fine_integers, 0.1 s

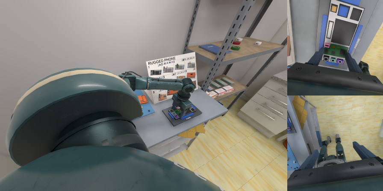R 327 -131 369, 0 0 -100, 0 -100 0, 110. L 478 310 35, 0 0 -100, -12 -99 0, 69. Base. Head 58 43. Camera 72 70 562, 39 62 -68, 85 -53 0
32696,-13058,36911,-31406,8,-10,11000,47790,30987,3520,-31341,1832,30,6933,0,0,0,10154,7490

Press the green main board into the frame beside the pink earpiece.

32790,-13000,36962,-31412,2,-1,11000,47716,31031,3214,-31311,1852,90,5957,-13,4,4,10149,7488
